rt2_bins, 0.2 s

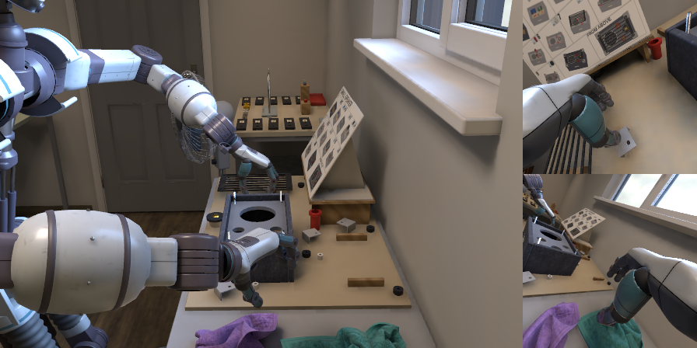R 653 -350 1037, 31 34 -89, 59 66 46, 81, tips 21 7 153, 34 109 155, 9 108 155. L 607 376 914, 0 0 -100, -98 -19 0, 60, tips 21 -18 153, 33 -98 155, 9 -99 154. Base. Camera 657 -1185 1588, -2 93 -37, 100 1 -3

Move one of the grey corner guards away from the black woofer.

0 128 128 128 128 128 128 82 128 128 128 128 128 128 128 128 128 111 122 137 128 128 128 126 128 128 128 128 128 128 128 128 128 128 128 128
